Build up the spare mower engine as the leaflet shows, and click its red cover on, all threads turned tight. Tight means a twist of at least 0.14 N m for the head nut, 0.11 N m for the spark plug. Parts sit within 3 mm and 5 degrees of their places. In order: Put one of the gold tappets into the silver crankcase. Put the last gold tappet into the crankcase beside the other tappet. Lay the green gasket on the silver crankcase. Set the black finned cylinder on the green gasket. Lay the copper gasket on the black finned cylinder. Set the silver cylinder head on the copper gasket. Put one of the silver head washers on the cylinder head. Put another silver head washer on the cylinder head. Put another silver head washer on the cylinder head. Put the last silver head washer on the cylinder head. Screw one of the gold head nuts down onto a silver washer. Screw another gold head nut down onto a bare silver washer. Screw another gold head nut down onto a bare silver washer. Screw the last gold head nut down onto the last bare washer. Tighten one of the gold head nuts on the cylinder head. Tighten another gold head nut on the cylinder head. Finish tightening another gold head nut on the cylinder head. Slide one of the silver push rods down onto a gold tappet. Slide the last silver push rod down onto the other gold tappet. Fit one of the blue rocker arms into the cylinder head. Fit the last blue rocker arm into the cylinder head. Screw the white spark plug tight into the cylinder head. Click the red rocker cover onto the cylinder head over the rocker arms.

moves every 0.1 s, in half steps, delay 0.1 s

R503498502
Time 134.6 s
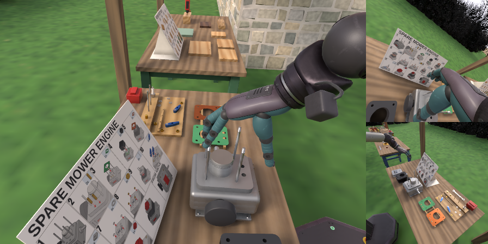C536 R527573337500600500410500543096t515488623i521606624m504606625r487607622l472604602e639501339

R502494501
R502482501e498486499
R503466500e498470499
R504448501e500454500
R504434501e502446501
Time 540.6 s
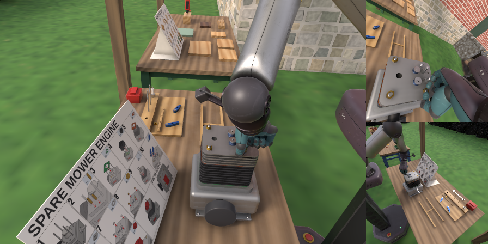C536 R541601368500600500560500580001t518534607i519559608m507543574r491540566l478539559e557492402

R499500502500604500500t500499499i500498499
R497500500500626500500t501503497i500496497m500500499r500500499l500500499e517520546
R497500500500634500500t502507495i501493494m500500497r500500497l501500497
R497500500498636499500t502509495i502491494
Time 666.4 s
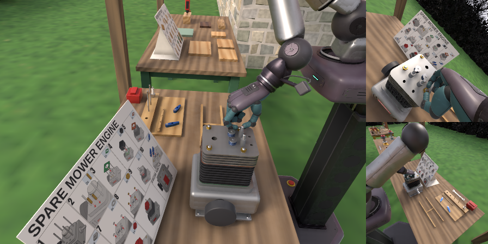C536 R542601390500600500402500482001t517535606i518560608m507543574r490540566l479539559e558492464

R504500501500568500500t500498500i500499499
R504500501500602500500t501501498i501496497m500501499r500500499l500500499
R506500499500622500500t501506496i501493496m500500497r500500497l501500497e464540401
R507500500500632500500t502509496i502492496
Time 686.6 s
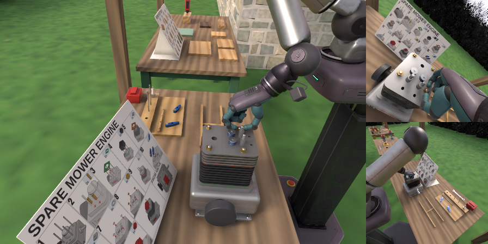C536 R542602390500600500400500508006t517532607i518562609m507543573r490540565l479539559e554496458

R500484503
R502464501m500500501
R503444502
R503432502e534456524
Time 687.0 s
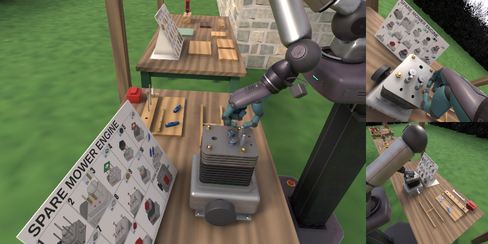C536 R542600390500600500400500508006t517532607i518562608m506543574r490540566l479539559e555494459

R503432502e534458524
R503446502e526470518
Re518482510
hold
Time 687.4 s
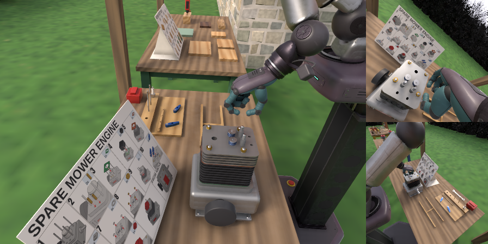C536 R542589390500600500400500508006t517532607i518562608m507543574r490540566l479539560e561487462

R502494501
hold
hold
B499500500
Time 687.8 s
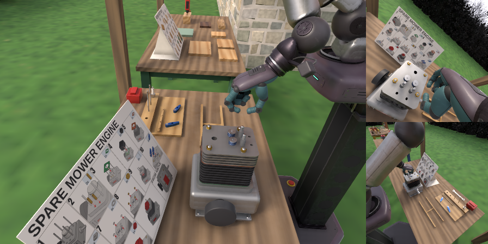C536 R542588390500600500400500508006t517532607i518562608m507543574r490540566l479539560e562486463

B490501500
B474501499
B458502499
B449502499
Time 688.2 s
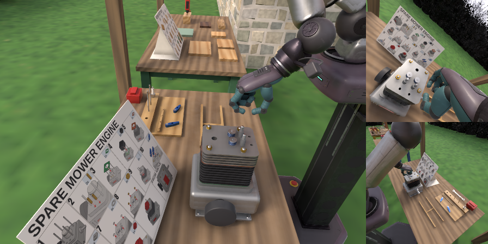C536 R548588389500600500400500508006t517532607i518562608m507543574r490540566l479539560e566486463

B447502499
B452502498
B464502499
B481501499
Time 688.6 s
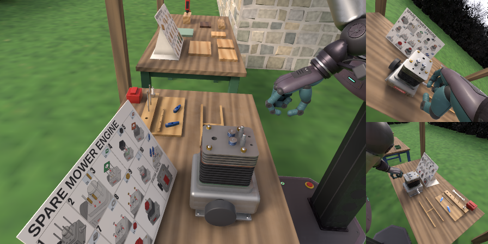C536 R570587388499600500400499508006t517532607i518562608m507543574r490540566l479539560e588486461

hold
hold
hold
hold
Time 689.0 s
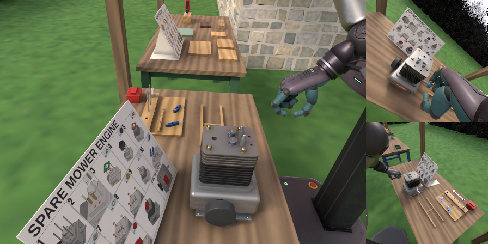C536 R572588388500600500400500509006t517532607i518562608m507543574r490540566l479539560e593486461

hold
hold
hold
hold
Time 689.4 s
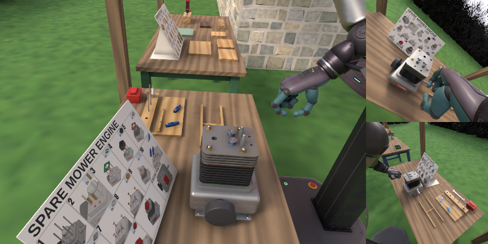C536 R572588387500600500400500508006t517532607i518562608m507543574r490540566l479539560e592486461

Ri500500501
Rt501496505i499505507
Rt500484515i497519516
Rt501468517i497534515
Rt500463511i499535508
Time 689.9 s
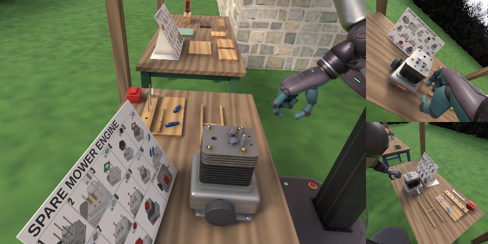C536 R572588387500600500400500508022t518522617i515575621m507543574r490540566l479539560e593486461

Rt499473503i501521501
Rt497486498i501510498
hold
hold
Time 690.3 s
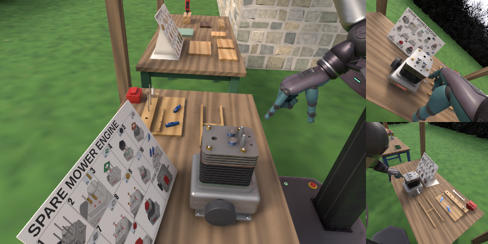C536 R572588387500600500400500508068t516490623i515603625m507543574r490540566l479539560e593486461

hold
hold
R482500519506498499500t500517502i500488501
R459502537510496500500
R430508561517494500500t500515501i500489500
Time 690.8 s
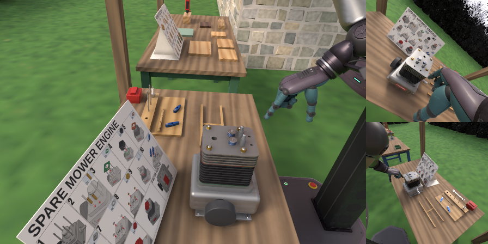C536 R571588389500600501400500508058t515496624i515596626m507543574r490540566l479539560e593486461

R413514576523490499500t500510499i500491499
R401518585527490500500t499511500i499490500e502512536
R397522587527488500500t500513500i500488500
R396524588527490500500t500512500i500488500
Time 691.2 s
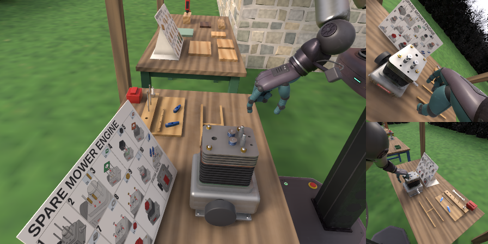C536 R557590400500599513400500503036t515512624i515583626m507543574r490540566l479539560e594486466

R397524591526490501500t500509500i500488500
R398524590528490502500t500508500i500488500e489524519
R398524590528488502500t500508500i500489500
R398526590528488502500t500509500i500494500
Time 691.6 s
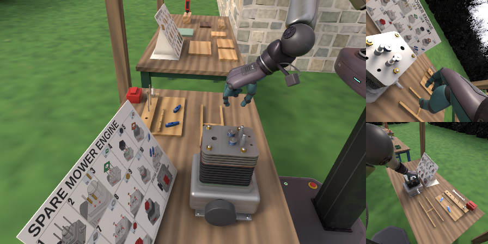C536 R540594415499596528400500497017t515524625i515568626m507543574r490540566l479539560e593489470

R398528590528490502500t500504500i500496500
R398528590528490502500
R398528590527490504500t501508497i502489497m500500499r500500499l500500499e475540504
R398528590528488505500t500501500i500498500m499500500r500500501l501500500e475544504
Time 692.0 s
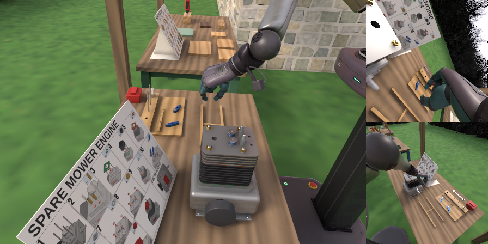C536 R523599430497591542400501491008t515529625i515563626m507543574r490540566l479539560e590494471

R398528590528488505500t500501500i500501500e473548503
R399528588528488505500i499505501l500500501e473550500
R399528588528488505500
R399528588527490507500
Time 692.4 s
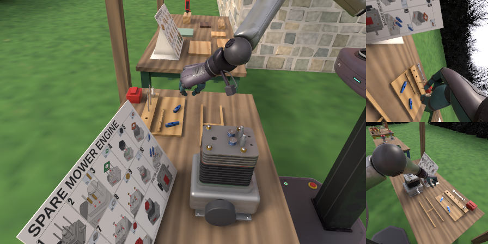C536 R506603444492583555401500485005t515531624i516561625m506544574r491540566l479539560e586501472

R399530588527490507500
R399530588527490507500
R399530588527488507500e471572492
R399530588526488508500e471580492
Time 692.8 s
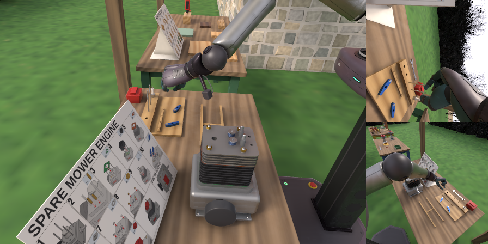C536 R489608459486573567402501480006t515532624i516561625m506544575r491540567l479539560e581510470

R401532589526488508500e472588490
R406532585524488507500
R414532577521490508500
R436532556515492506500
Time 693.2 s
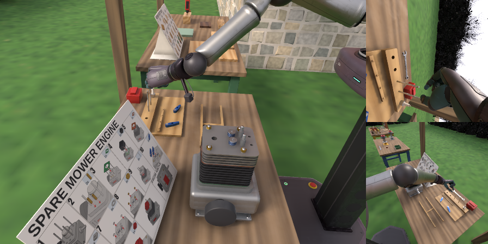C536 R473613473480563575404501474006t515532624i516561625m506544575r491540567l479539560e577523469

R461532534
R482524515505496503500
hold
hold
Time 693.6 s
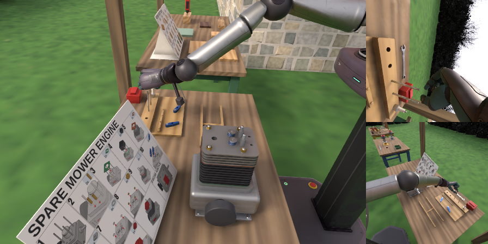C536 R466617479476558578404500471006t515532624i516561625m506544575r491540567l479539560e575533466

hold
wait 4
Rt500498501i500503501
Rt499490502i498514502
Rt499475502i498529502
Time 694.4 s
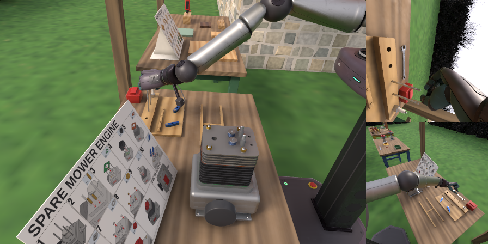C536 R466618479476557578404500470006t515531624i516562625m506544575r491540567l479539560e575534466

Rt500464499i499537498
Rt501466497i501530496
hold
Rm501500500
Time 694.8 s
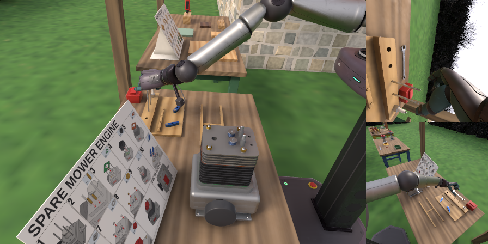C536 R466618479476557578404500470059t515497625i514599625m506543574r491540567l479539560e575534466

hold
hold
hold
R516486477492504497500t500510502i500491502
R532474451485506497500t500516501i500482498
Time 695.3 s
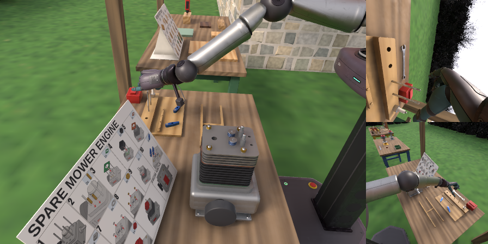C536 R466618479476557578404500470071t515488623i515605624m507544574r491540567l479539560e575534466

R552462419476508493500t500515499i500484496
R566460400469510493500t500510495i500487489e514428508
R575458386464512489500t500509489i501488485e514432508
R577460380462514491500t500511484i501489488e517438507
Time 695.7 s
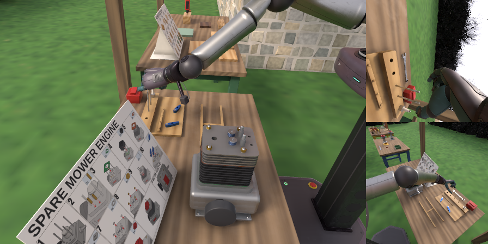C536 R471615471479564574404500473046t515504624i515587621m507544574r491540567l479539560e576525467

R578460379461514490500t500511487i501490493
R579462377461514492500t501512492i501491498
R580462380461514492500t501510497i501488500
R581464378461512492500t502511499i501495500
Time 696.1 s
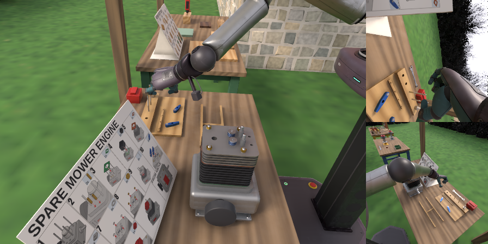C536 R483609452488579560402500480026t516517608i517573608m507544574r491540567l479539560e579515467

R580464380460512494500t501508500i501495500
R580464380460514494500e513470502
R581464381460514494500t499500500i500497499r500500499
R581466381460514494500t500506496i502488495m500500498r500500498l500501498
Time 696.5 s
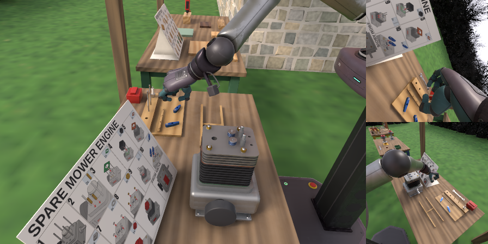C536 R497603429494592540401499488009t518530607i518564608m507543574r491540567l479539560e581508467

R580466383459512496500t500501500i500499500m499500500r499500500l500500499
R578468382460512498500t501510496i501491496m500500498r499500499l500500498
R578470386460512498500t500499502i499506503m500500501r500500501l501500501
R573476392464512499500t500498501
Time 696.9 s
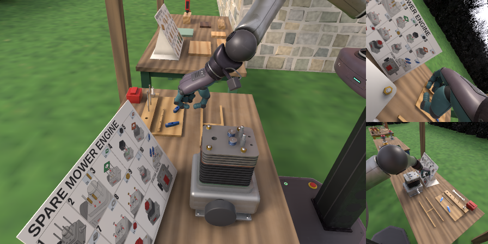C536 R510598409499598519400499496002t517533605i519558606m506543573r490540566l478539559e583504467

R559492417472510498500e497502490
R539506444481506499500e491512491
R522512472
hold
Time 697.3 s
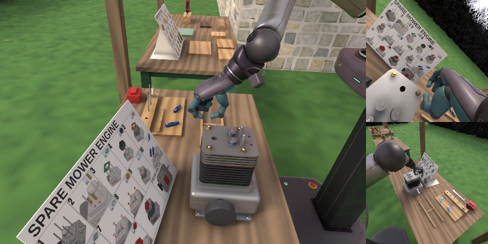C536 R520596393500600502400500501006t517532606i518562608m506543574r490540566l479539560e583503465

hold
hold
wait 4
R503508502
R503518502
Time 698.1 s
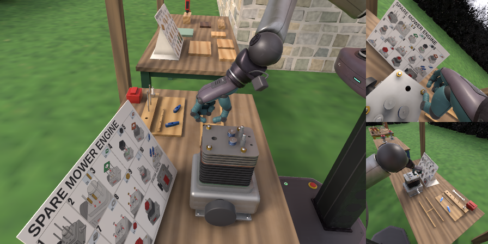C536 R521597392500600500400500502006t517532606i518563608m506543574r490540566l479539560e582503464

R503524502
R502524501497498500500
R500516503
hold
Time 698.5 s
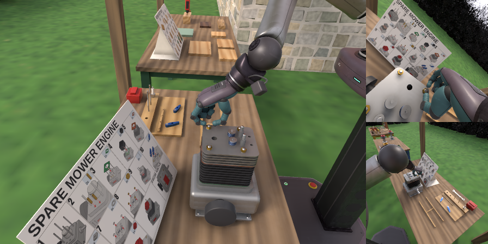C536 R521601392500600500400500502006t517532606i518563608m506543574r490540566l479539560e582505464

R503502502500500500500
hold
hold
R502498501
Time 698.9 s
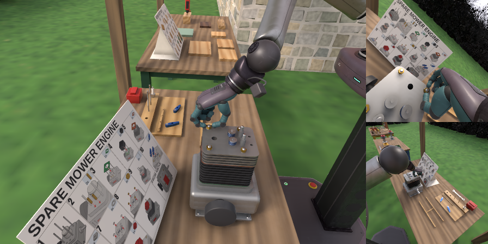C536 R521602392500600499400500501006t517532606i518563608m506543574r490540566l479539560e581506464

Rt500505500i500495500
hold
R500498503i500495500
Rt500498500i500499499
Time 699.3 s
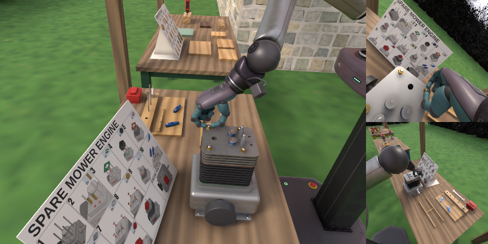C536 R521602392500600500400500501001t517535607i518559609m506543574r490540566l479539560e581506464

Rt501506496i502491495m500500499r500500498l500500499
Rt502516490i504484489m500500497r500500497l500500497
Rt503520488i504481487
Rm500500497r500500497l500500497
R502498501500512500500t503521486i505479486m500500497r500500497l501500498
R503498500500534500500t503522486i505479485m500500497l501501498
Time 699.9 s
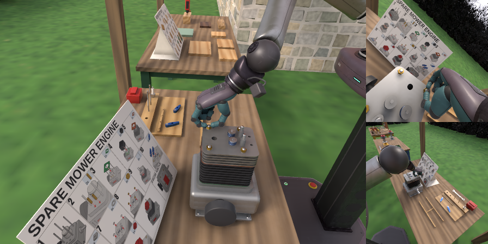C536 R520602392500600500400500501001t518535606i519558608m507543571r490540563l479539557e581506464

R504498501500554500500t503522485i505478484m500500497r500500497l500501498
R504498501500566500500t504523484m500500497l500500498e484512447
R504498501500570500500m500500497r500500497l500500498
R504500501500572500500
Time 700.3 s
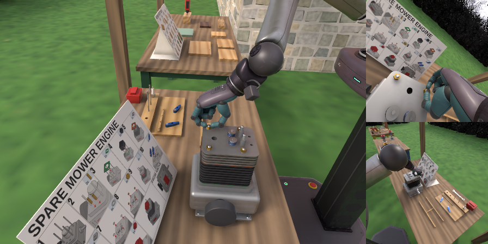C536 R520602392500600500403500524001t516535606i518558608m507544567r491540560l479540554e580506459

R504500501500560500500m500500497r499501498l500501498
R503500502500540500500
R503500502
Rm500501499r500501499l500501499
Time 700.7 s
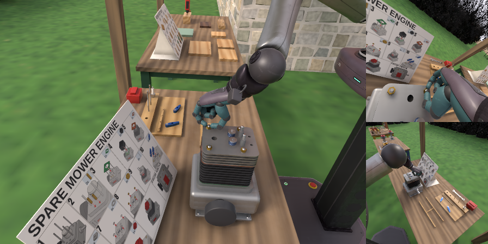C536 R521602391500600499416500555001t515535607i518559609m507544564r490541557l479541552e578509451

R503500502
hold
Rr500502499
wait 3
Rt503513493i502487493
Rt499500500i500499500
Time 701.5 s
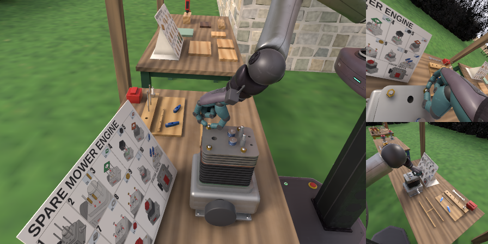C536 R521602392500600500418500557001t515535607i518559609m507545563r490543556l478542551e578509450

Rt500498500i500502500
Rt500495501i500504500
hold
Rt500498500
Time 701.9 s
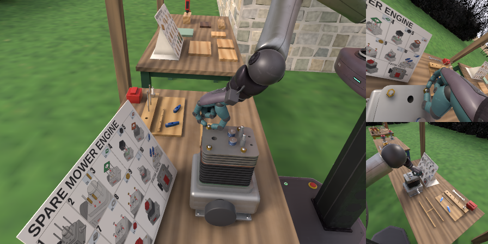C536 R521602392500600500418500558005t515532607i518561609m507545563r490543556l478542551e577509450

Rt501500499m500499505r500500503l500498504
Rt502501499i500500499m500498507r500498506l500499503
Rm500498507r500496505l501498506
Rm500500506r500498505l500499503
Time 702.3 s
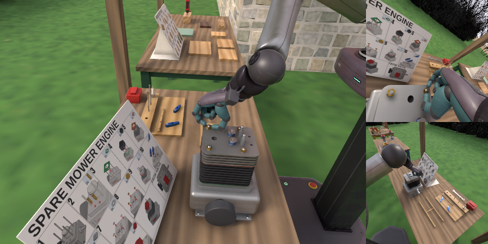C536 R521602392500600500418500558006t516531607i518562609m507543567r490543559l478540553e577509450

Rm500501505r500501503l500500503
Rr500501503l500500502
R502496501500498500500r500500502
R500490493500490500500
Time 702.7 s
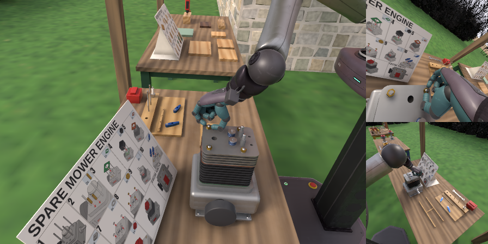C536 R521602392500600500418500558006t517532606i518562608m507543574r490541564l478540558e577509450

R500482483500480500500r500499501l501500501
R499478470500466500500
R499478463500458500500r500500501
R498480457499452502500
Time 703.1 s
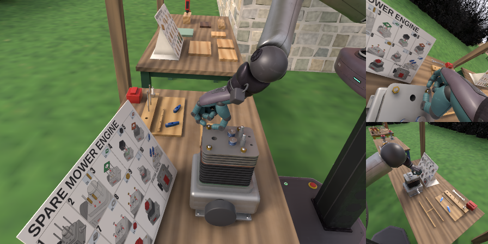C536 R521600389500600500413500550006t517532606i518562608m507543574r490540565l479540559e578508450

R498482457499448502500l500499501
R498484457499448502500e501502516
R498484457500448500500
R498486457500448500500
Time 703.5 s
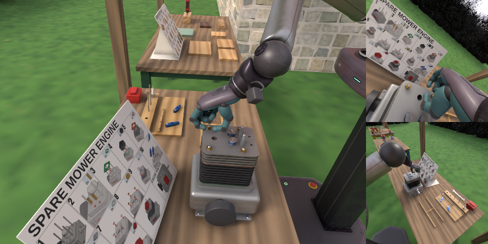C536 R520597381500600500402500521006t517532606i518562608m507543574r490540566l479539560e579506452

R498486454500448500500
R498488457499450502500
R499492460499454502500
R499504470499464502500
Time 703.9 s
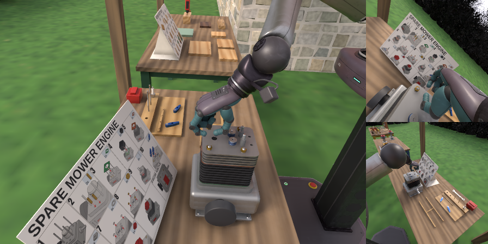C536 R519595374500600500400500493006t517532606i518562608m507543574r490540566l479539560e579507453

R499516480499476502500
R501516491
R502510497498494499500
hold
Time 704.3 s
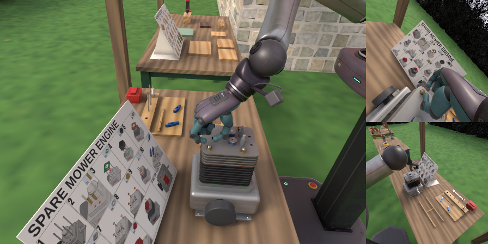C536 R519597370500600500402500480006t517532606i518562608m507543574r490540566l479539560e578509454

hold
hold
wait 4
R502508501502502501500
R502516501
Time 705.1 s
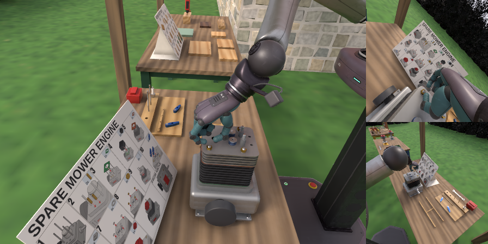C536 R519598370500600499402500479006t517532606i518562608m507543574r490540566l479539560e578510454

R502522501
R502520501
R503514502
hold
